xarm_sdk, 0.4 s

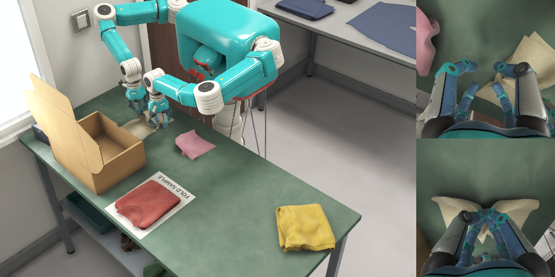R 396 -137 51, -1 5 -100, -79 61 3, 0, tips 0 -4 123, 4 0 124, 0 6 122, -10 0 124. L 385 2 58, 0 2 -100, 99 -13 0, 38, tips 0 26 123, 26 0 123, 0 -26 123, -26 0 123. Base. Camera 1237 1293 1257, -50 -58 -64, -74 67 -3
right.set_servo_cartesian([395.7, -137.4, 50.7, 178.0, 1.8, -127.6])
right.set_gripper_position(0)
right.move_thumb(0.0, -4.5, 123.0)
right.move_index(3.7, 0.0, 124.5)
right.move_middle(0.0, 6.0, 121.6)
right.move_ring(-10.0, 0.0, 124.1)
left.set_servo_cartesian([385.1, 2.0, 57.8, -180.0, -1.3, 82.6])
left.set_gripper_position(258)
left.move_thumb(0.0, 25.8, 123.3)
left.move_index(26.3, 0.0, 122.9)
left.move_middle(0.0, -25.9, 122.9)
left.move_ring(-25.6, 0.0, 123.1)
base.move(0.0, 0.0, 0.0)

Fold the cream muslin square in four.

right.set_servo_cartesian([396.1, -137.9, 50.3, 177.8, 2.1, -127.6])
right.move_thumb(0.0, 27.0, 94.7)
right.move_index(-37.2, 0.0, 75.7)
right.move_middle(0.0, -30.8, 81.9)
right.move_ring(32.5, 0.0, 79.6)
left.set_servo_cartesian([384.6, -3.7, 56.0, -180.0, -1.3, 68.3])
left.move_thumb(0.0, 26.0, 123.4)
left.move_index(26.6, 0.0, 123.0)
left.move_middle(0.0, -25.8, 123.1)
left.move_ring(-26.0, 0.0, 123.3)
